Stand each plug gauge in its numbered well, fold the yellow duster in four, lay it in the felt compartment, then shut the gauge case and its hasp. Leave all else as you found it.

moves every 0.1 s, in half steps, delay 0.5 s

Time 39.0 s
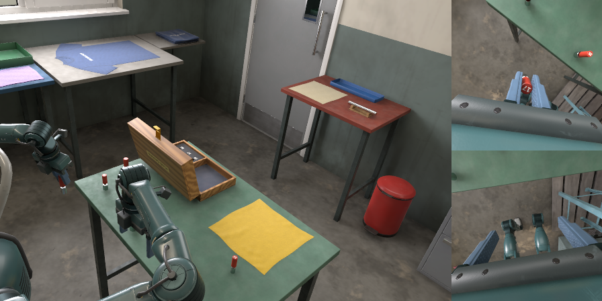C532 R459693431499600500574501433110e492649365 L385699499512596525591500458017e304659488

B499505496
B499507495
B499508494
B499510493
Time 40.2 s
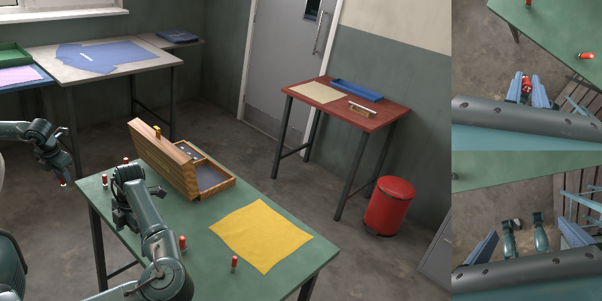C532 R455693432499600500572501431110e487649365 L384699502512596525589501455017e303659495

B498524482
B497526482
B497527481
B497528479
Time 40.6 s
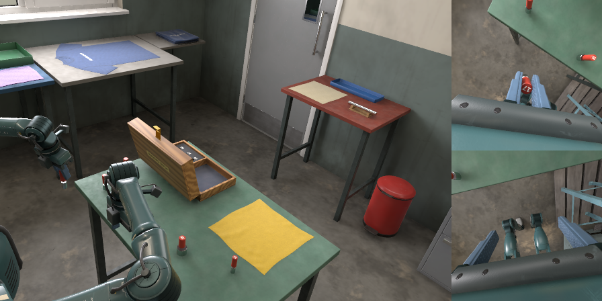C532 R452693433499600500570501428110e480649365 L383699506513596524588500452017e301659502

B498530478
B497531478
B497532477
B497533476
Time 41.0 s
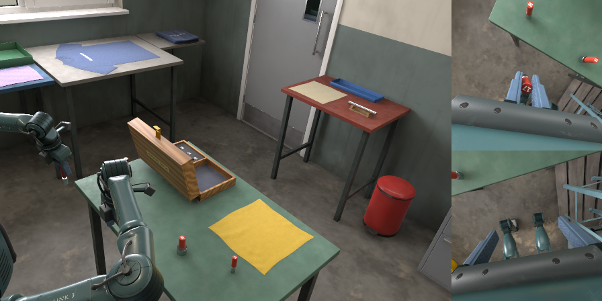C532 R446693435499600500565501424110e471649366 L381699512514596524585501447017e300659512

B497534475
B497535475
B497536474
B497537473
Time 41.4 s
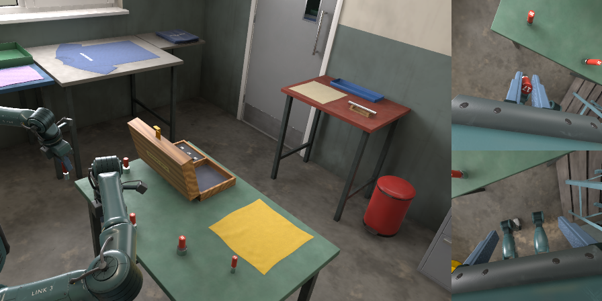C532 R440693438499600500561501420110e461649368 L380699519516596523581501442017e299659524

B497538472
B496539472
B496539472
B496540472
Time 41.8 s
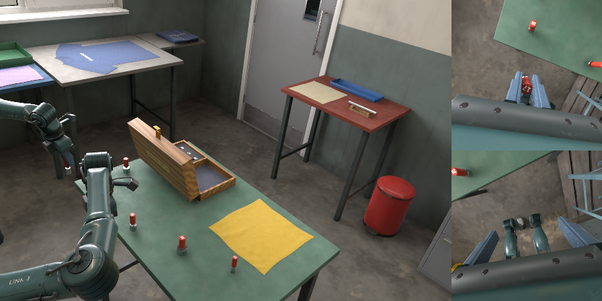C532 R433693442499600500555501416110e449649370 L379699527517596521577501436017e299659537

B497540471
B497541470
B497541470
B496542470
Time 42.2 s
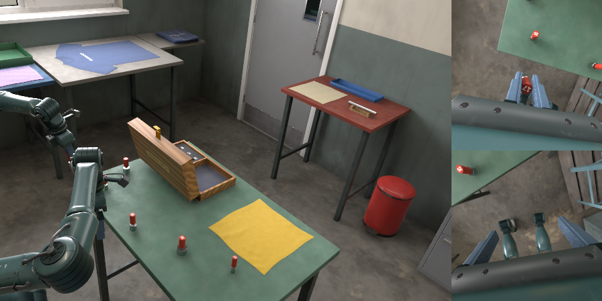C532 R426693447499600500548501412110e435649374 L379699536519596520571501430017e300659553

B496542470
B496542470
B497542469
B497542469
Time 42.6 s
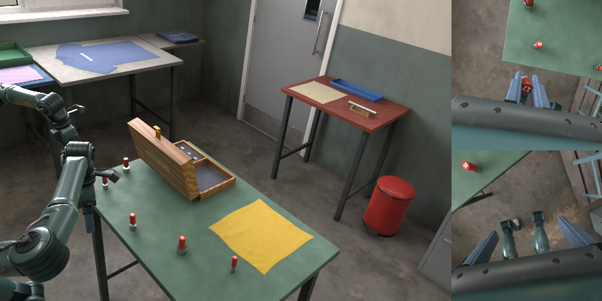C532 R418693452499600500540501408110e422649379 L380699545521596518565501424017e302659569

B497542469
B496542470
B496542470
B496542470
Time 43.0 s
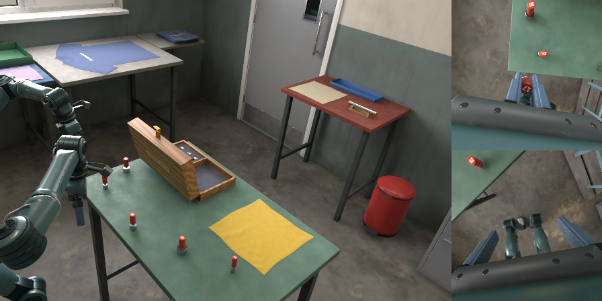C532 R411693459499600500531501405110e408649385 L381699555522596516558500418017e306659586

B497542470
B497541470
B497540471
B496540471
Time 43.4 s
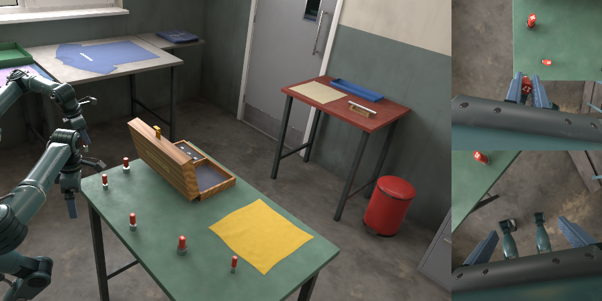C532 R406693465499600501524501403110e395649393 L383699563523596514551501414017e311659602

B496540471
B496539472
B497538473
B497537473
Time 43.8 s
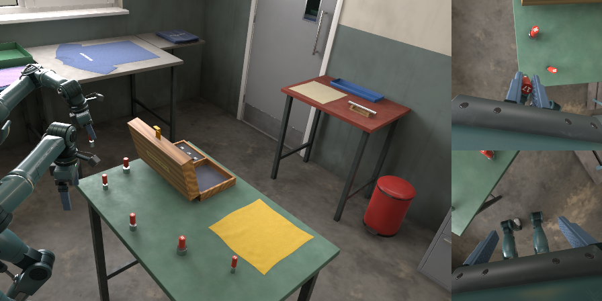C532 R400693473500600501515501401110e383649402 L386699572525596512543500410017e318659617

B497537473
B497536474
B497535475
B497533476
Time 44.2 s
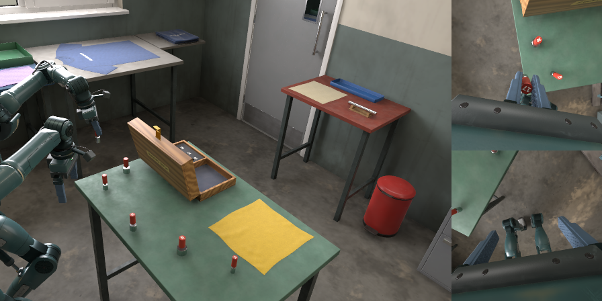C532 R394693482500600501505501400110e372649412 L390699582526596510534500406017e326659632

B497532476
B497531477
B497531478
B497530479
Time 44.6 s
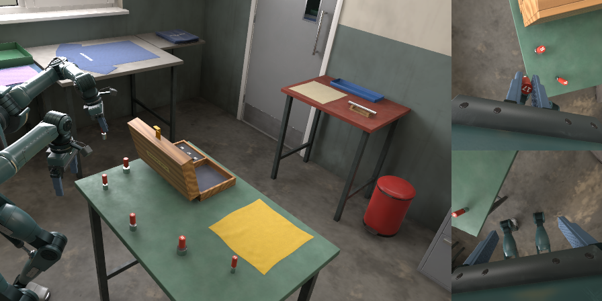C532 R390693490500600501497501400110e363649421 L394699590526596508527500404017e334659644

B497528480
B498526481
B498525482
B498524483
